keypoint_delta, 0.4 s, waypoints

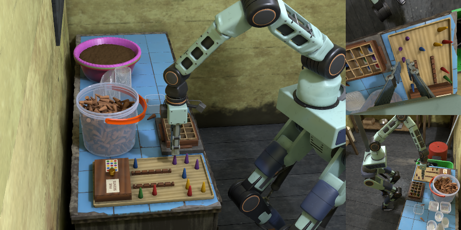R 36 1033 1397, 1 100 0, 14 0 -99, 20. Base. Camera 1109, 2 54 84, 100 -3 0

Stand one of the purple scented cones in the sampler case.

R501521499500501500500501500 B500500500
